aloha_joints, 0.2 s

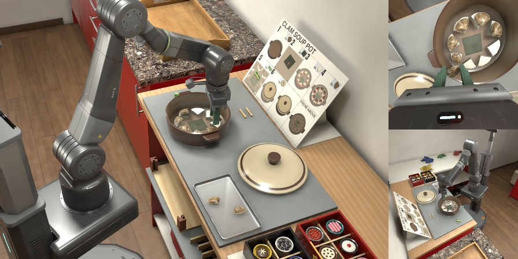R joints 5 31 89 0 60 28, 518 -106 115, -1 0 -100, 54 84 0, 33. Torso joints 441. Base. Camera -408 -944 1179, 52 53 -67, 72 -69 2
[0.086, 0.547, 1.557, -0.004, 1.042, 0.484, 0.30, 0.441, 0.000, 0.000, 0.000]

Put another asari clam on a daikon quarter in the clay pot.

[-0.015, 0.630, 1.497, -0.006, 1.012, 0.835, 0.28, 0.441, 0.000, 0.000, 0.000]
